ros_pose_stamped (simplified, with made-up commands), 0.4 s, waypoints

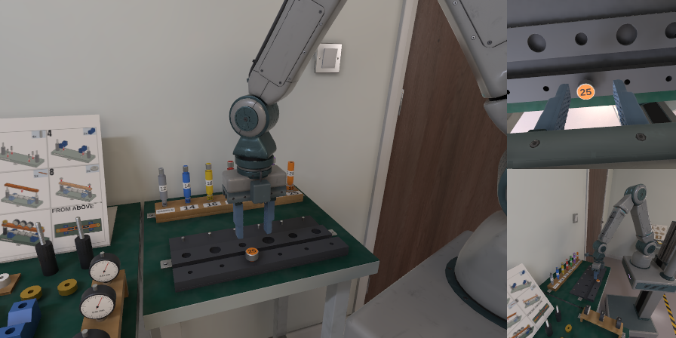R 424 167 75, 0 0 -100, -30 -95 0, 47. Base. Camera 12 471 392, 76 -55 -35, -59 -81 1
pose: {position: {x: 0.4240, y: 0.1669, z: 0.0749}, orientation: {x: 0.988, y: -0.153, z: -0.001, w: 0.002}}
gripper: {position: 0.0474}
base: {forward: 0.0000, left: 0.0000, turn_left: 0.000}

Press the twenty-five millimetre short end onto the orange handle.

pose: {position: {x: 0.4114, y: 0.1809, z: 0.0567}, orientation: {x: 0.988, y: -0.153, z: -0.002, w: 0.000}}
